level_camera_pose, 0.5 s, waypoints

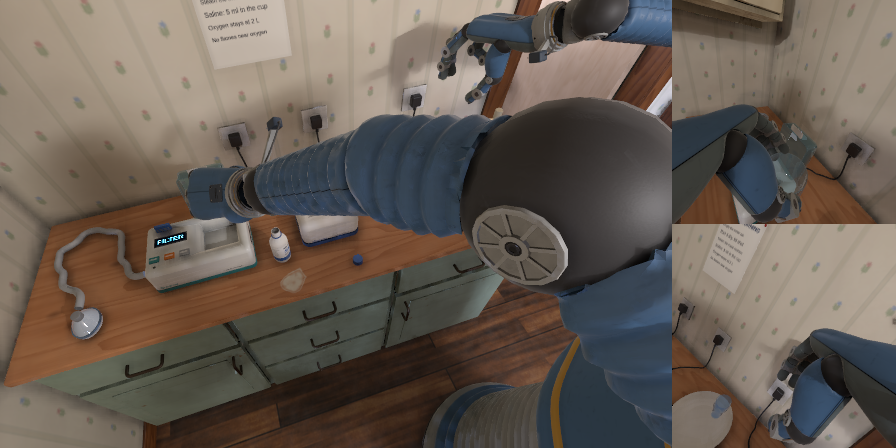R 307 454 842, -20 94 28, -53 -34 77, 68, tips 26 28 198, 42 121 200, 11 122 200, -18 65 106. L -266 564 578, -1 76 65, 100 0 1, 81, tips 26 -22 198, 42 -129 200, 11 -129 200, -19 -68 90. Camera 1590, -3 77 63, 100 4 0
R577614461480594528447466577068t500500500i500500500m500500500r500500500 L434641394499576565600500501081t500500500i500500500m500500500r500500500

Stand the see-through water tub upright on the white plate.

R576613460480594528447466577068 L464641408507577564599501488066t501474497i499514499m500513498
